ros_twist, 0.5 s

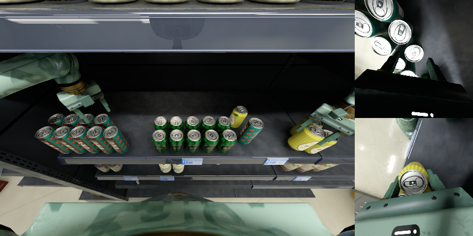R 342 -539 113, -12 17 -98, 82 57 0, 66. L 401 318 176, 0 0 -100, 71 -71 0, 71. Base. Head 0 50. Camera 87 -1 526, 64 0 -77, 0 -100 0

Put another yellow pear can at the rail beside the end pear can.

right_twist: {linear: {x: -0.002, y: -0.001, z: -0.025}, angular: {x: 0.00, y: 0.00, z: 0.00}}
right_gripper: {position: 0.055}
left_twist: {linear: {x: 0.000, y: 0.000, z: 0.000}, angular: {x: 0.00, y: 0.00, z: 0.00}}
left_gripper: {position: 0.071}
cmd_vel: {linear: {x: 0.000, y: 0.000}, angular: {z: 0.000}}
head: {pan: 0.00, tilt: 0.00}
